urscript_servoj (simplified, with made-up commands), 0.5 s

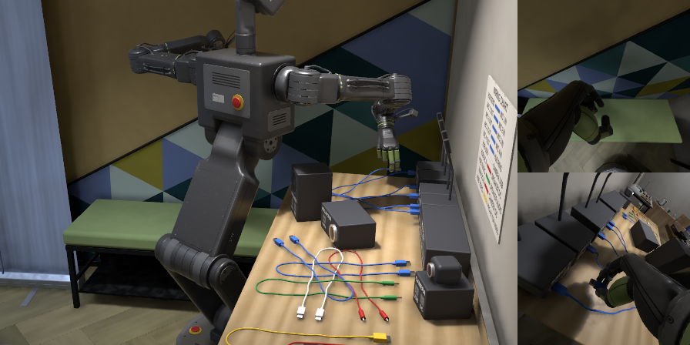R joints 84 30 -111 70 -88 105 8, 469 -292 71, 3 -11 -99, -82 -57 4, 9, tips 15 34 124, 24 58 125, 7 58 125, -10 42 56, -22 42 51. L joints 97 96 -85 125 -107 71 -82, 419 393 292, 29 -47 -83, -60 -77 22, 9, tips 18 -30 107, 18 -64 108, 7 -44 74, -10 -40 66, -21 -39 60. Torso joints 459. Base. Camera -1336 -1273 794, 70 63 -35, 67 -74 0
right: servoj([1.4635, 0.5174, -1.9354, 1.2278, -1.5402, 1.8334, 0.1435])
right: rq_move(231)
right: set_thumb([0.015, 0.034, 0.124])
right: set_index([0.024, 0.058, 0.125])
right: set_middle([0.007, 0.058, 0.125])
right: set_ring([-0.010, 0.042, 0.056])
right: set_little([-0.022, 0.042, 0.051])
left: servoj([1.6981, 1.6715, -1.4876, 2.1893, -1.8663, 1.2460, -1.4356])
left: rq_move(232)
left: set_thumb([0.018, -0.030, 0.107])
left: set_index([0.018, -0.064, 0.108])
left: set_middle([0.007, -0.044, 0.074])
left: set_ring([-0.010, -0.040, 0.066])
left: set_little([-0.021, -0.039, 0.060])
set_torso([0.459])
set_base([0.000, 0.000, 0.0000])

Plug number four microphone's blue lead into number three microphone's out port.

right: servoj([1.4029, 0.4903, -1.9290, 1.1257, -1.5259, 1.7965, 0.1570])
right: rq_move(255)
right: set_thumb([0.022, 0.083, 0.091])
right: set_index([0.018, 0.031, 0.111])
right: set_middle([0.004, 0.031, 0.109])
right: set_ring([-0.010, 0.042, 0.057])
right: set_little([-0.021, 0.041, 0.051])
left: rq_move(231)
left: set_thumb([0.017, -0.030, 0.107])
left: set_index([0.017, -0.064, 0.108])
left: set_middle([0.007, -0.044, 0.073])
set_base([0.000, 0.000, 0.0001])
